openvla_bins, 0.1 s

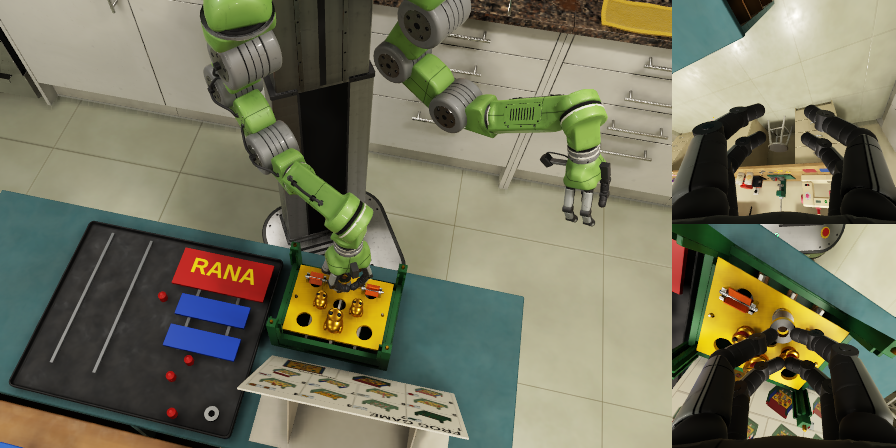R 26 126 1355, 1 55 84, 96 -25 15, 13, tips 19 -14 147, 18 15 147, -18 7 144, -18 -7 144. L 541 -31 1303, 32 71 63, 59 -67 45, 43, tips 18 30 146, 18 -29 146, -18 -30 146, -18 29 146. Base. Camera 1363, 0 -51 -86

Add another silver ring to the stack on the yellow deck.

128 129 130 128 128 128 0 128 128 128 128 128 128 128 128 128 128 128 128 128 128 128 128 128 128 87 128 128 128 128 128 128 128 128 128 128 128 128 128 128 128
